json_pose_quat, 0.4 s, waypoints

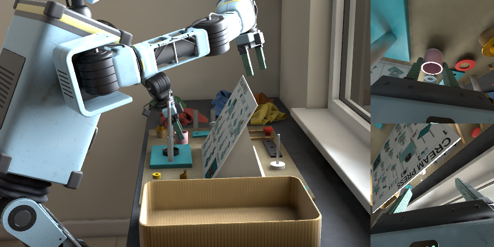R 659 -128 317, 13 -22 -97, 86 52 0, 110. L 520 139 50, 33 -19 -93, 50 87 0, 47. Base. Camera -455 -1525 654, 49 82 -28, 85 -52 -3
{"right": {"position": [0.659, -0.128, 0.317], "rotation": [0.113, 0.487, 0.864, -0.062], "gripper": 0.110}, "left": {"position": [0.520, 0.139, 0.050], "rotation": [0.185, 0.252, 0.949, -0.049], "gripper": 0.047}, "base": [0.000, 0.000, 0.000]}

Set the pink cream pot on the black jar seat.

{"right": {"position": [0.659, -0.127, 0.318]}, "left": {"position": [0.475, 0.144, 0.085], "rotation": [0.186, 0.252, 0.949, -0.049], "gripper": 0.045}}
